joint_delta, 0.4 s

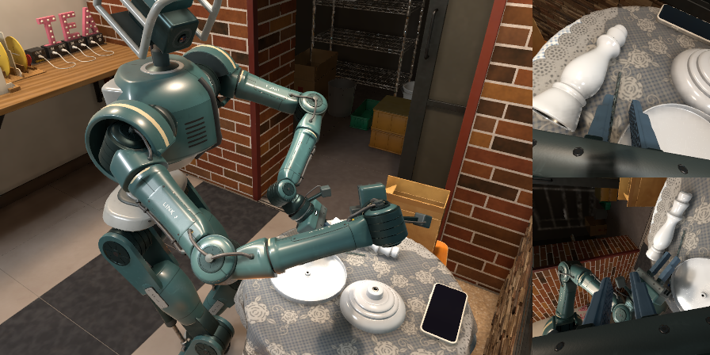R joints 61 29 -38 66 -68 93 9, 543 -111 1007, -17 88 -45, 26 -40 -88, 24. L joints 74 10 -113 100 -160 82 112, 485 -8 796, 75 1 -66, 2 -100 0, 22. Torso joints 365. Base. Camera 543 -892 1562, -23 81 -54, 96 27 -1

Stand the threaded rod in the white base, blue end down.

L496505493490495489505500 B500500500
